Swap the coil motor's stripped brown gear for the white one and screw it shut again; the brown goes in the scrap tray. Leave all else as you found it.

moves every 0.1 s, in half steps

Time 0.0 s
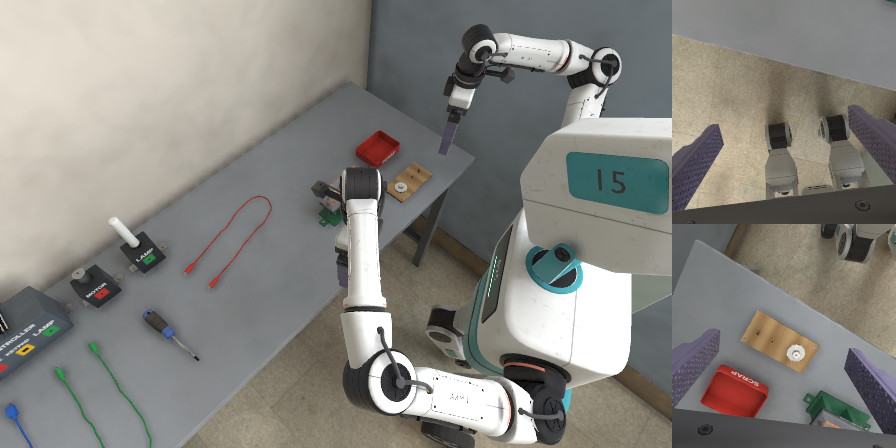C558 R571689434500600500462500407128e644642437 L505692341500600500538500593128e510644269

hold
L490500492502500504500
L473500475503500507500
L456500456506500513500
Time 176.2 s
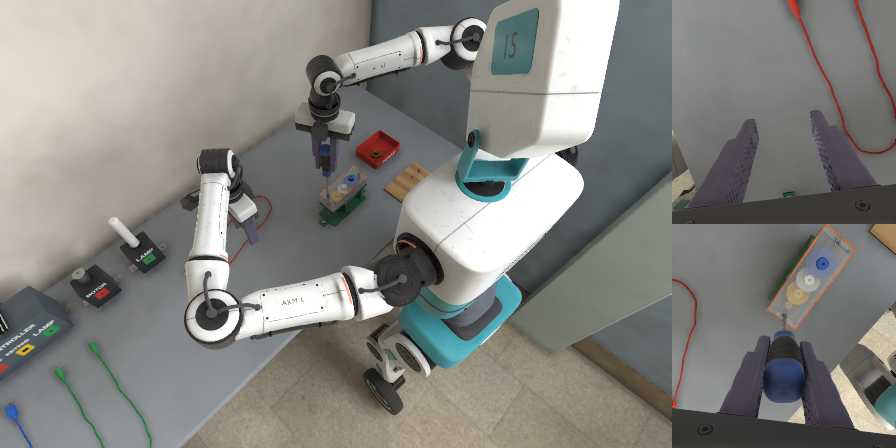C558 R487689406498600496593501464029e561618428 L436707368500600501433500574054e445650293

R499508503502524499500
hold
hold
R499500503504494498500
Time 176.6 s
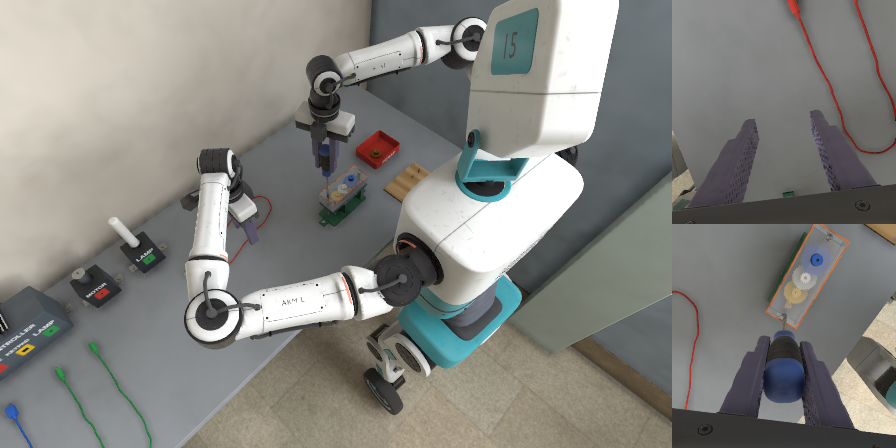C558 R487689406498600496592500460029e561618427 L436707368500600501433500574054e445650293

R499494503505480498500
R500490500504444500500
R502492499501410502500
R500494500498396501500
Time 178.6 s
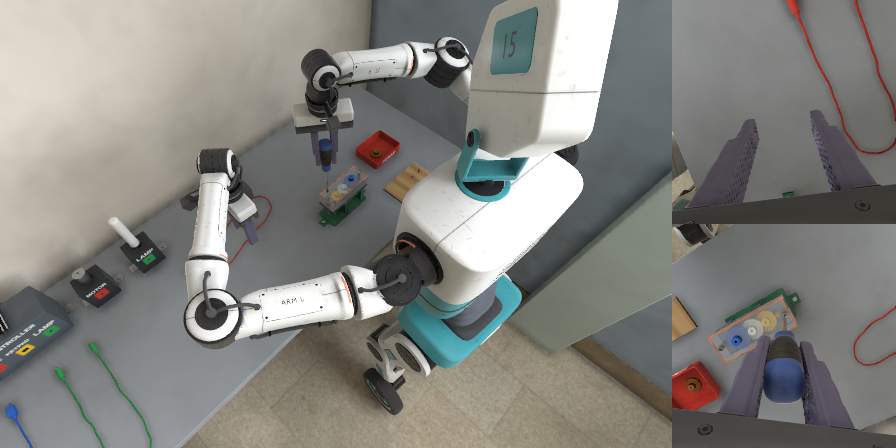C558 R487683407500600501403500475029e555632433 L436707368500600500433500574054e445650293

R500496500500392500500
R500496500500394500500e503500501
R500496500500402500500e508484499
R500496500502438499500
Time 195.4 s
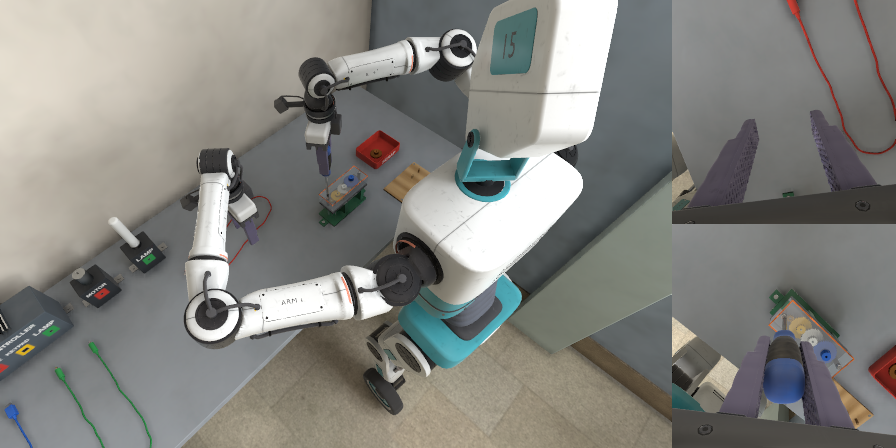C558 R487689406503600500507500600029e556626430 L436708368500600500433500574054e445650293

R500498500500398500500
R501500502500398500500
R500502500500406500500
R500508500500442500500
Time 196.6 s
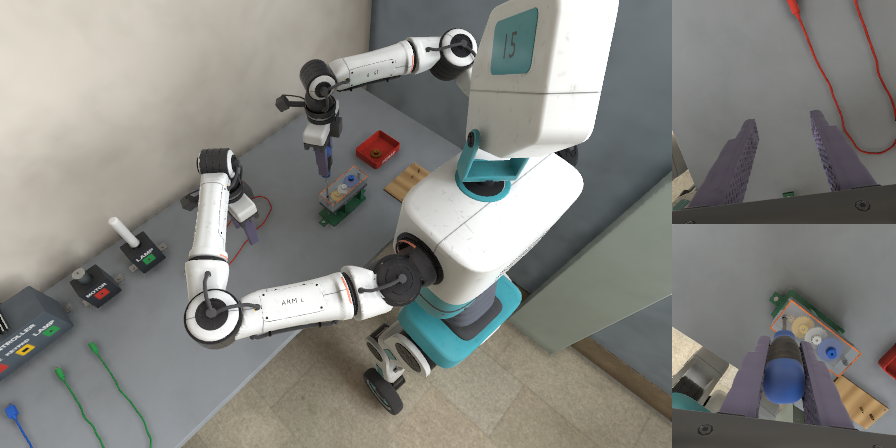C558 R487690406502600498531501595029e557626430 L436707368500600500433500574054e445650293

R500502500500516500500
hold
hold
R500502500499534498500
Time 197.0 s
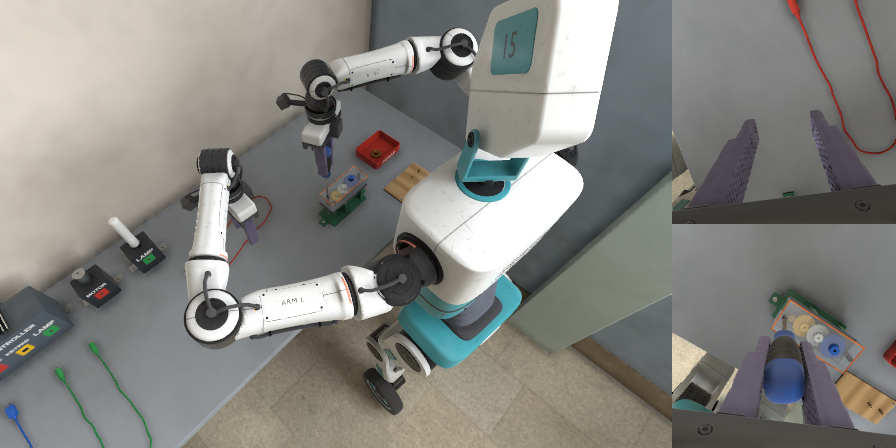C558 R487690406502600498538501593029e557625430 L436707368500600500433500574054e445650293

R500502500500570500500
R499502498500582500500
R499502498500584500500
R499502498499584498500
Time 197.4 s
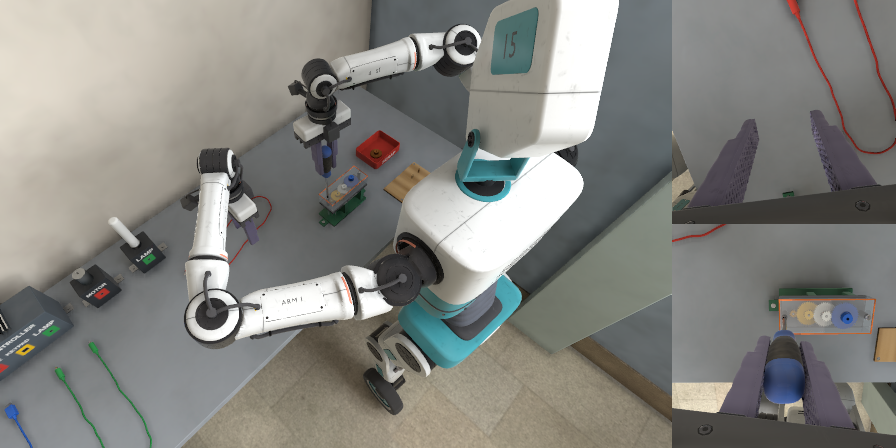C558 R487690406501600497585501553029e558623429 L436707368500600500433500574054e445650293

R499502498499578498500
R500502500500548500500
R500502500498518501500
hold
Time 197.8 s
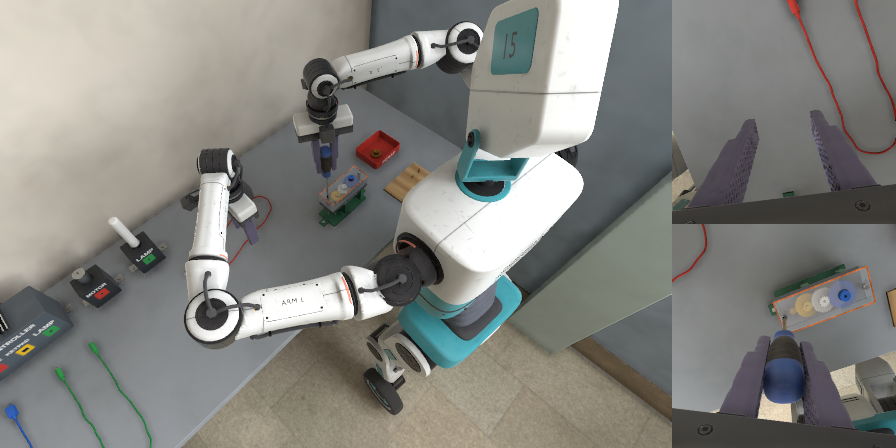C558 R487690406500600497596501527029e559621428 L436707368500600500433500574054e445650293

hold
R499496498500494500500 L515490519506500493500
R499486498501488502500 L535476539512502483500
R499466498495486509500e517484508 L554464557518502476500
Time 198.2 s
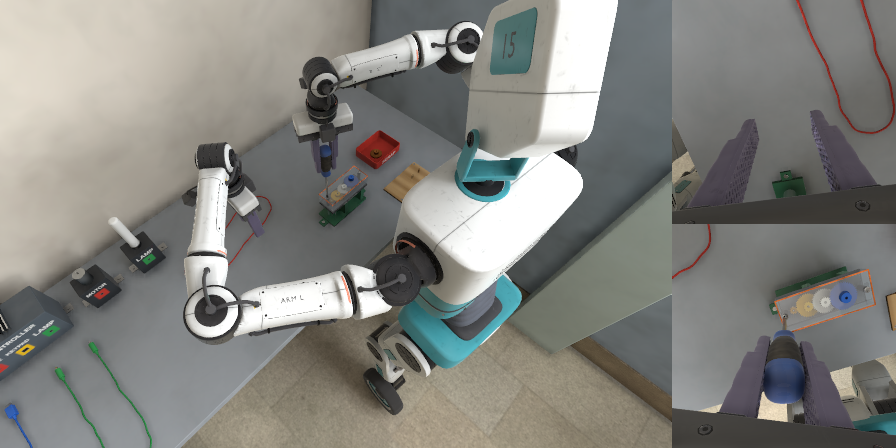C558 R487688406499600497595502532029e559620428 L441704374508599507434500575054e445649295

R497456503488486517500e537482527 L565456569522502472500
R498468521477480532500 L572450575526502471500
R500488538467472548500 L572450577527504468500e497490523
R502508548465470558500 L571448578527504468500
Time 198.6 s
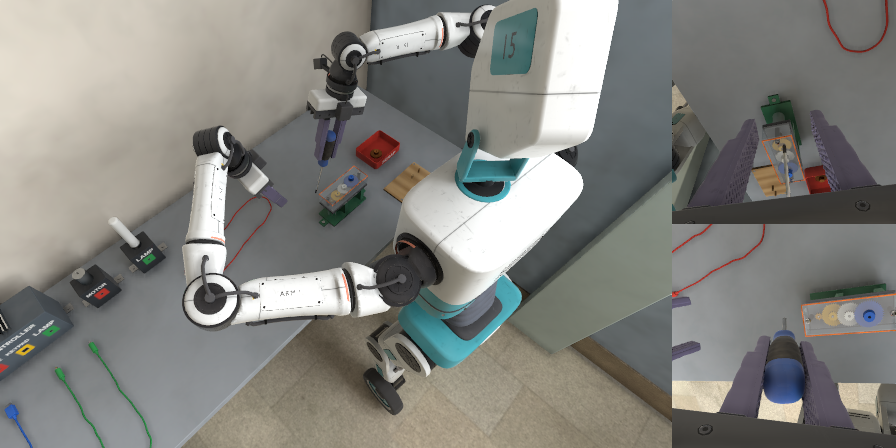C558 R486683411473593476582536544029e574621444 L457693390531592525436501577054e444647300

R503522549469472558500 L571446578527502468500
R502522539478478548500 L569448574525502469500
R500514529485486535500 L563450570526502471500
R500506515493494519500 L552460556522502477500
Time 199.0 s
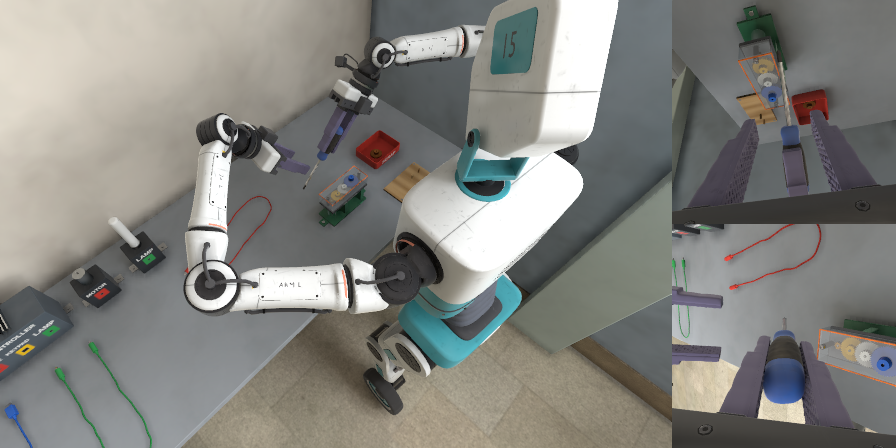C558 R487687420450575457559566546029e593639462 L472682407550576541437500578054e443648306

R501502506498498505500 L537470538516500482500
R500500500 L520484520e500498504
hold
hold
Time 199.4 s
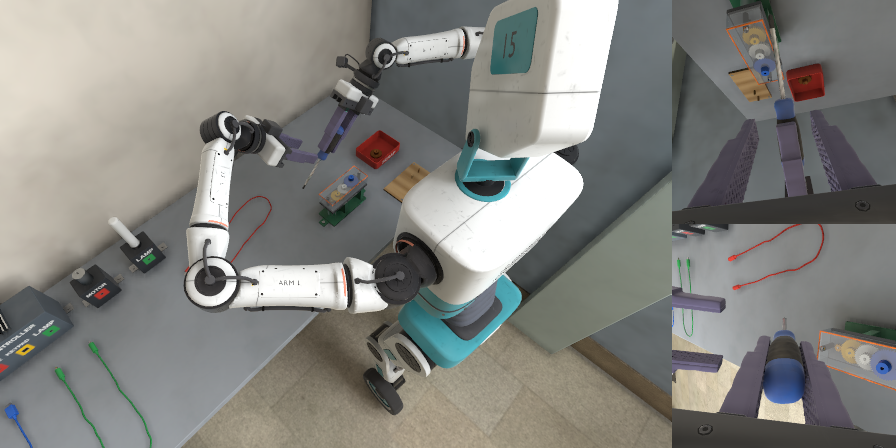C558 R487687420449574456558567547029e595641462 L475679410555571544437500578054e443648308

hold
hold
L500500500
L500500500
L500502500
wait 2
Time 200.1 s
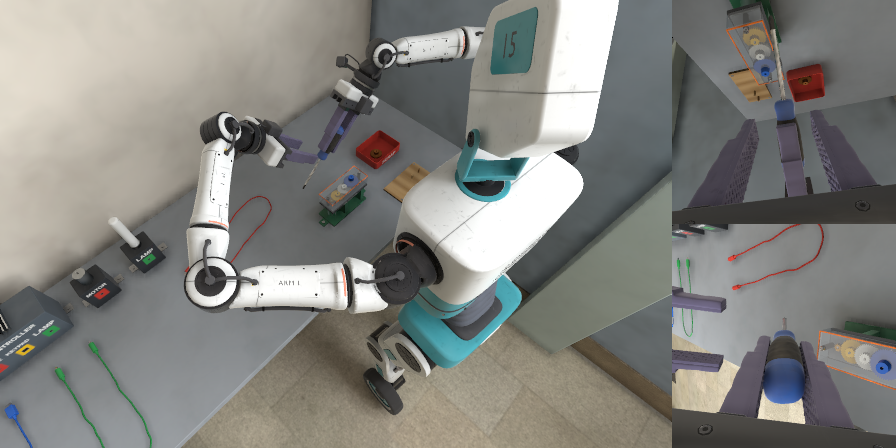C558 R487687420449574456558567547029e595641462 L475679410555571544437500578054e443648308

hold
L511514510
L524530520
L535542528
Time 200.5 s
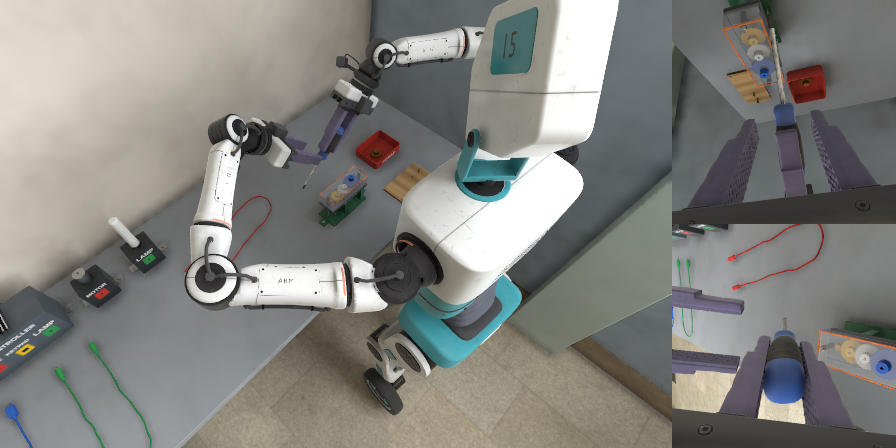C558 R487687420449574456558567547029e595641462 L479683413555571544437500578054e442649309

L538548531502500499500
L535544528
L525532522
L514516511
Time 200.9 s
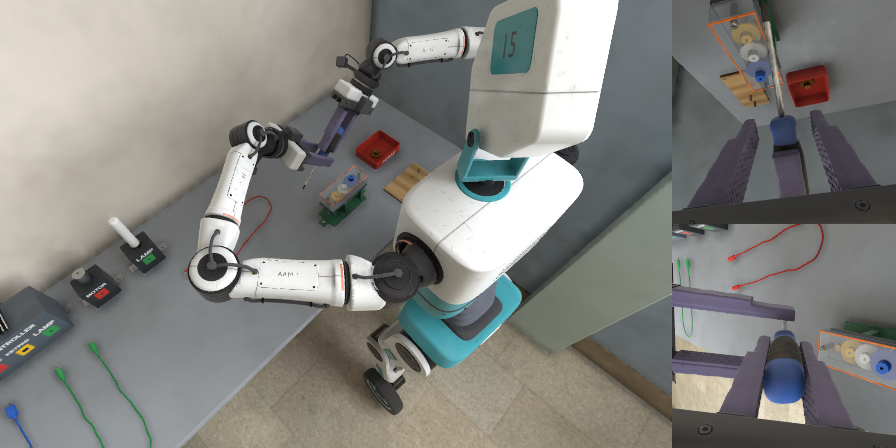C558 R487687420449574456558567547029e595641462 L485692419555571545437500578054e442652314

hold
hold
L500500500500500500460
L500500500500500500460
L500500500500500500460
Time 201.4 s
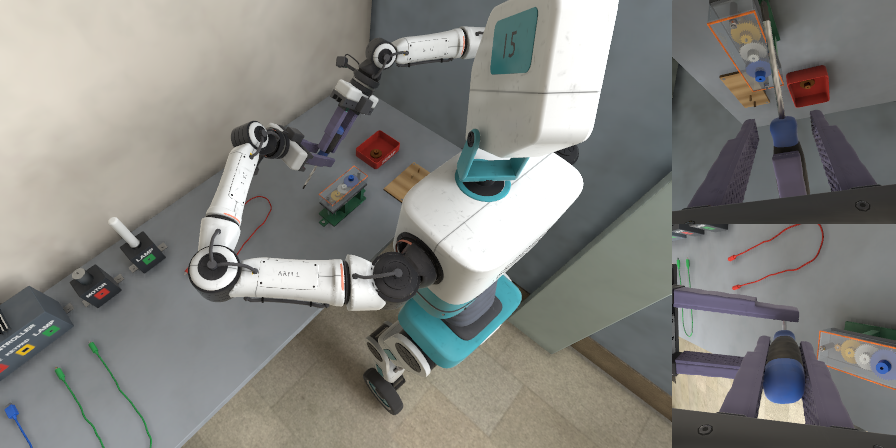C558 R487687420449574456558567547029e595641462 L486692419555571545437500578054e442652314

hold
L500500500500500500463
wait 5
R500500500500500500529
hold
hold
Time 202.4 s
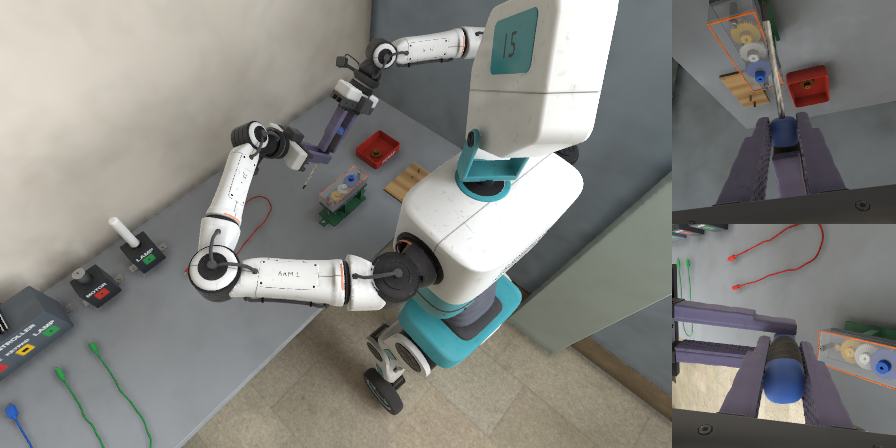C558 R487687420449574456558567547029e595641462 L486692419555571545437500578026e442652314

hold
hold
hold
R507490506
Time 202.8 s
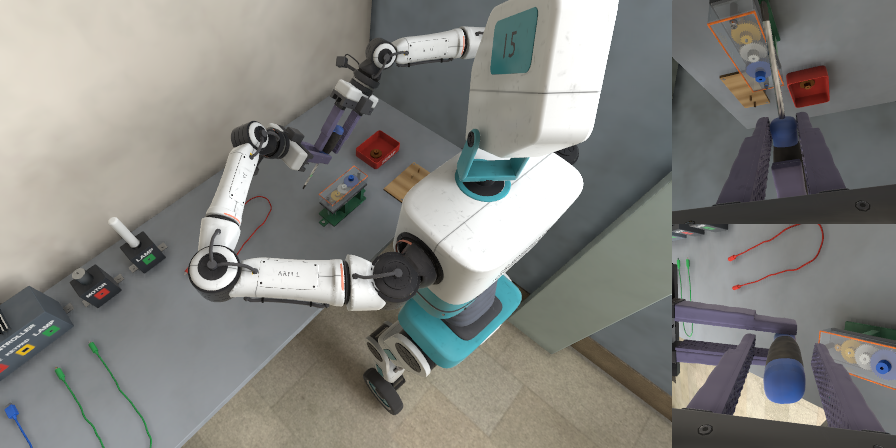C558 R487687420450574456558567547058e595641462 L486692419555571545437500578026e442652314

R518472516
R532452527
R546434538
R552436542504500494540
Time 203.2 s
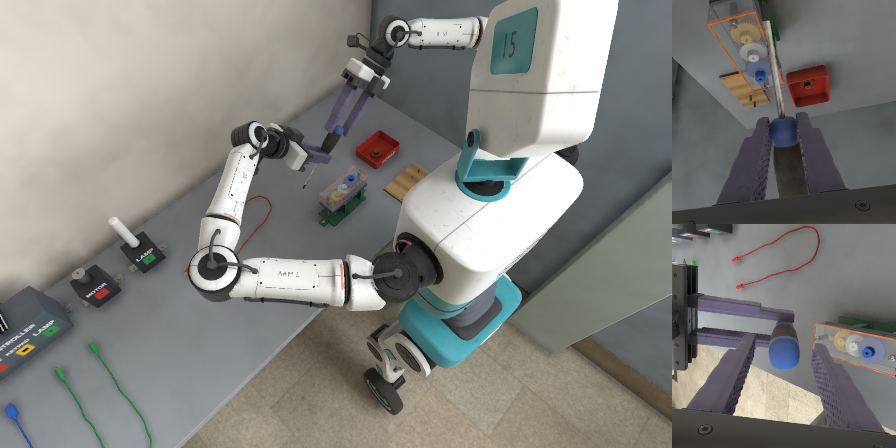C558 R495675427449575457558566547058e602638463 L486692419555571545437500578026e442652314

R556454541516498482540
R555478534527498468540 L491500491497498499500
R555498530534500458540 L477502478493494499500
R557512529538500454540 L461506463487488500500e502490471
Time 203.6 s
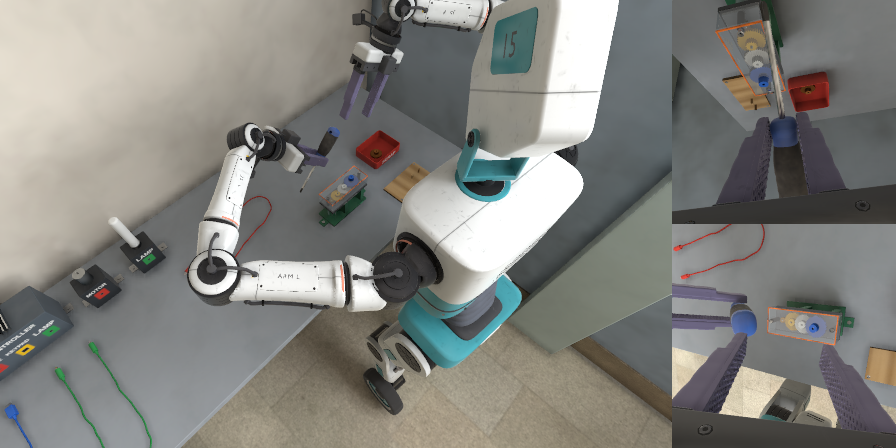C558 R507671435471592474571539558085e601627459 L482693416554572544434503575026e442652313

R559514528540500453540 L447508447482484499500
R553512524536500459532 L436508437479480498500
R540508519527498468500 L428510429475476498500
R525504513517498479500e478478477 L425510427475476498500
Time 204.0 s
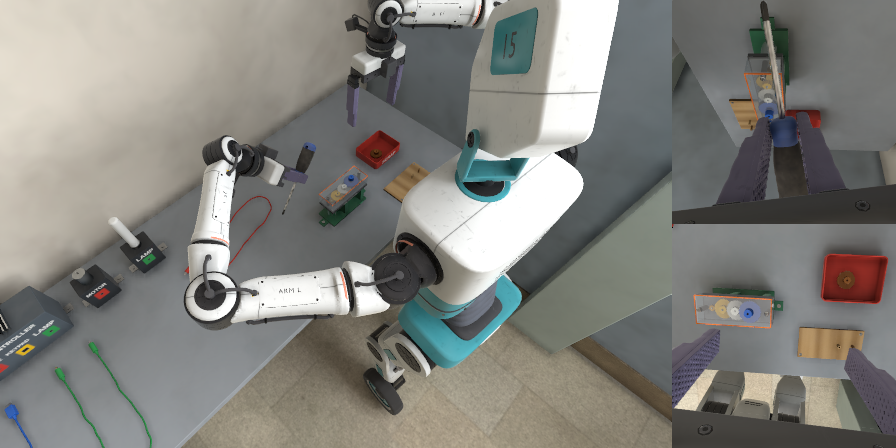C558 R518673440498600498577503564128e593618452 L468694401548578540423516562026e443651302

L425510427475476498500
L424510425475474498500
R500500500500500500500 L424510425476472500500e510498460
L424510425477472502500e510498465
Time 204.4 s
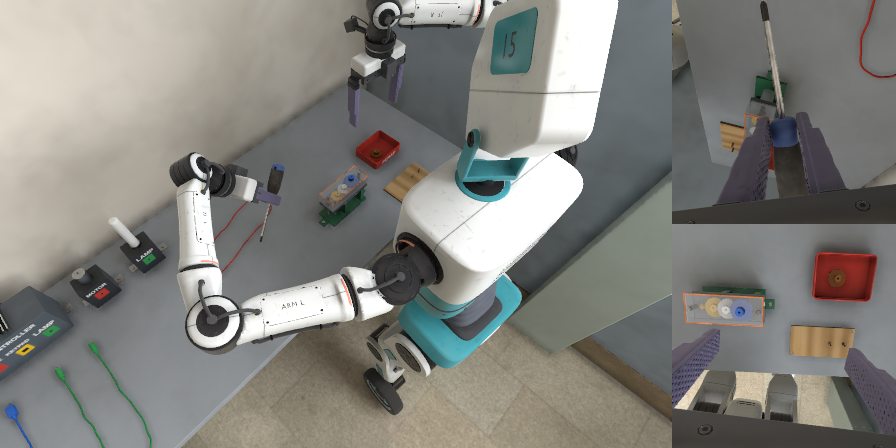C558 R518673440500600499577501564128e592617450 L451697384541584534413526541026e445652292

L424510425477474502500e510502469
L425510427478472501500e508506474
L425510427478472501500e509504476
L424510425479472503500
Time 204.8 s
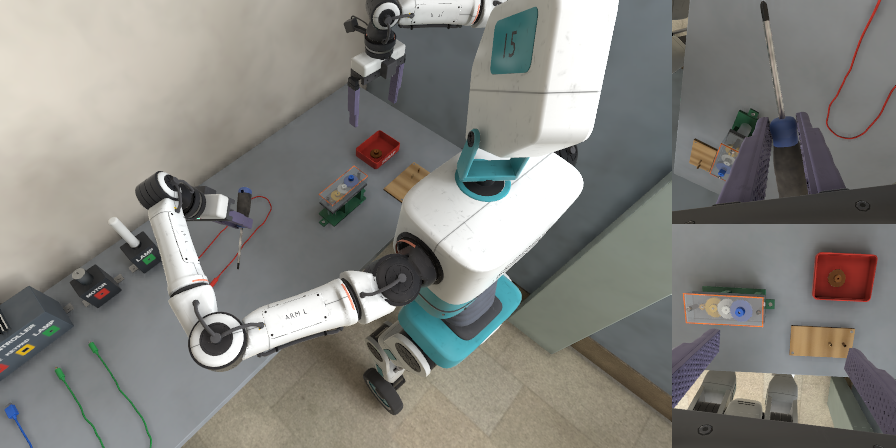C558 R518673440500600499577501564128e592616450 L434699367534590528406531516026e447653285

L422508426480470505500
L422510426480470505500
L422510426480470505500
L424510425480470505500
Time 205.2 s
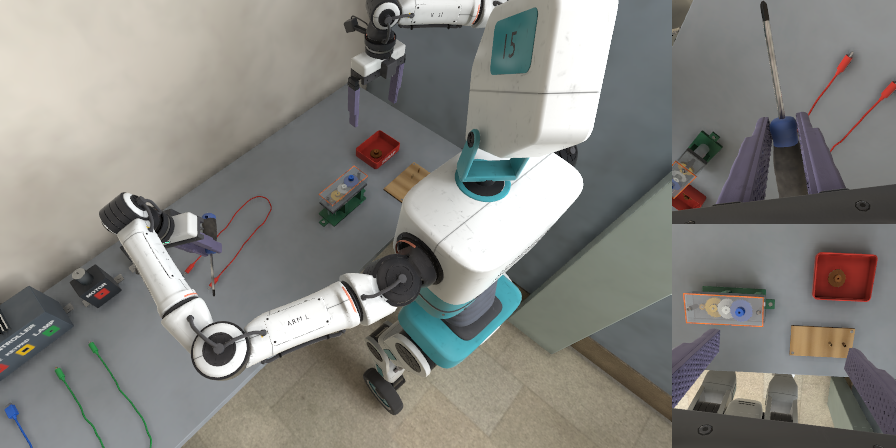C558 R518673440499600499577501564128e592617450 L417701350526594522405529489026e449654282

L425508427483470506500
L423508427483470506500
L422508426484468507500
L423512427484468507500
